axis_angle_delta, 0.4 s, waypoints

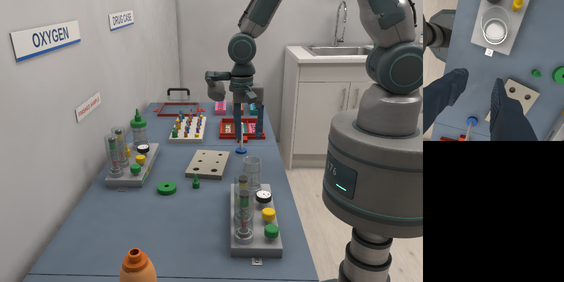R 417 -123 166, 0 1 -100, 97 -26 0, 40. Base. Camera 722 763 549, -22 -89 -40, -97 24 -2

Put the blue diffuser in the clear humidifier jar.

position: -4.4 -14.8 -0.6; rotation: -0.05 -0.01 1.00 7.6; gripper: 2.9
base: 0.0 0.0 0.0
